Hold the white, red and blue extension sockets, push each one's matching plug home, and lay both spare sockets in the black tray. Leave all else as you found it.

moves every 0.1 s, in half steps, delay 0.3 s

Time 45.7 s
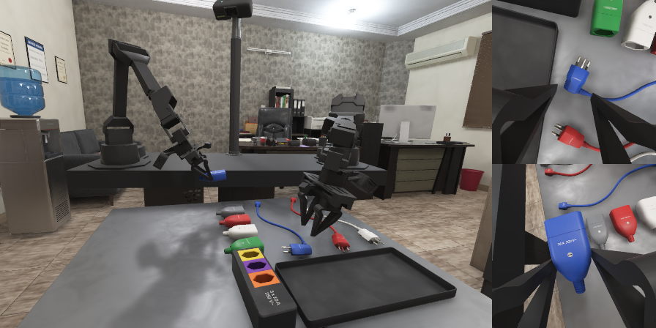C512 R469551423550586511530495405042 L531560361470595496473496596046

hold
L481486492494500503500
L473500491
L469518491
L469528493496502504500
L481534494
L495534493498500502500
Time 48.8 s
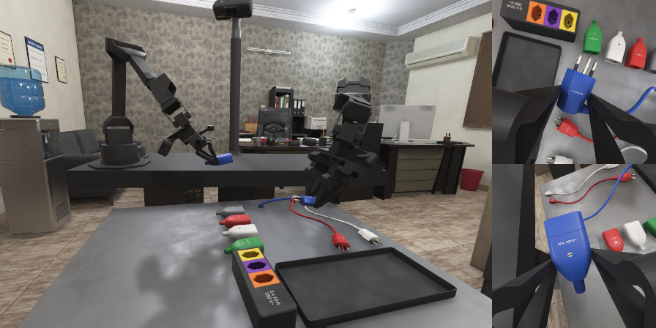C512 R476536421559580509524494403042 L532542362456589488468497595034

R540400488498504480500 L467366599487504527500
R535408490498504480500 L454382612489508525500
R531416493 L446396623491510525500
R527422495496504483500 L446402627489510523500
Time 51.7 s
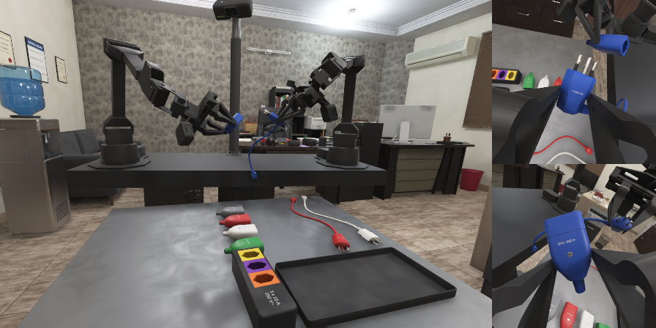C512 R487512419583540539555432451042 L517501408427566485478498597034

R506470505442500405500
R504470502440512407500
R504470502438522409500 L495470506
R504470504435530410500 L489476507498500502500
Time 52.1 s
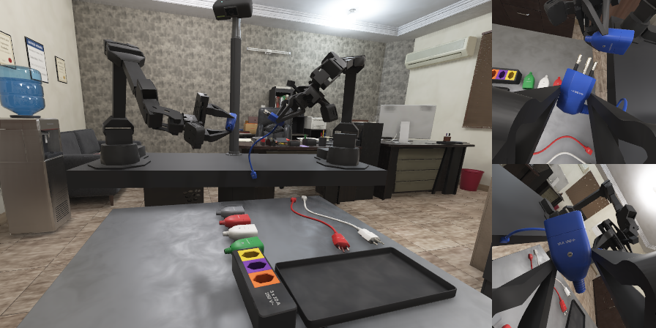C512 R487509420588509546517403486042 L517501408427566485478498597034

R504470502435538414500 L483482508500500498500
R502472500436546419500 L474488513507500495500
R500474500436554423500 L466492518509500493500
R500474500435560429500 L461498522511500489500
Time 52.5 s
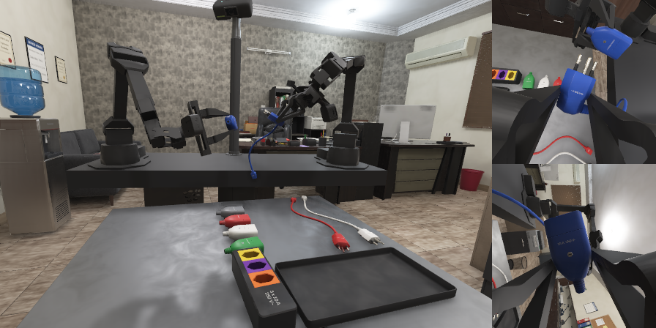C512 R488507420589480541469408523042 L517502408427566485478497597034

R500474500435564433500 L459500526513498489500
R500474498438568437500 L461498526511498489500
R498474498442568441500 L465496522509498489500
R500474498449562450500 L470494519507498491500
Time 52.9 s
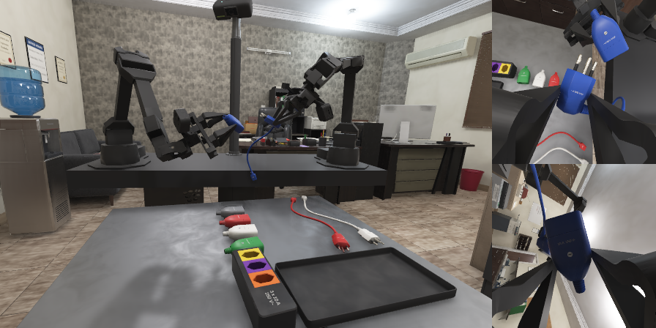C512 R488504420585455529448443564042 L514504411431571489476492597034

R500474498456554459500 L474492515505498492500
R500476498467542468500 L479490512503498494500
R500478498475532475500 L481488510
R500480498484520482500 L481484506500500500500
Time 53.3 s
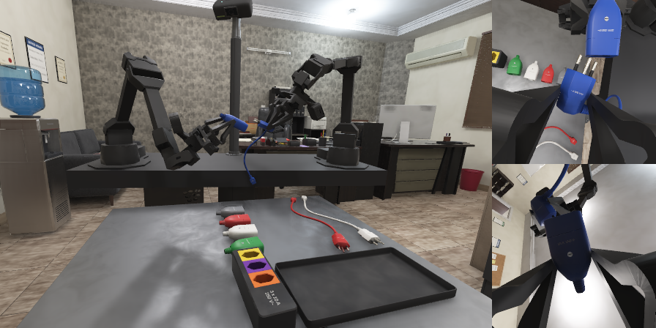C512 R488503420576438517466484593042 L510507415437578494473486595034

R500482500489512487500 L483482504500500500500
R500482500493506491500 L484480500
L486480500
R502484502495502493500
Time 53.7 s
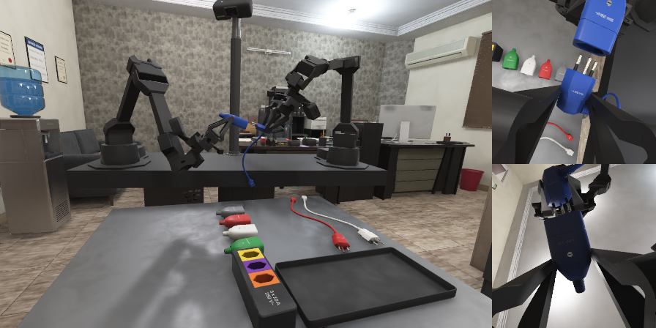C512 R488502420571431512485502599042 L508509417441580496472484595034

hold
hold
L483476490
L476476483495502508500
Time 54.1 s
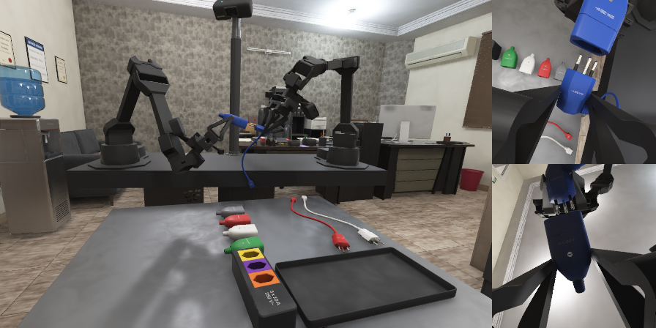C512 R488502420570430511488504599042 L507509417442581497471484594034

L467474484
L461470492497502508500
R502484502 L458468497
L458466501
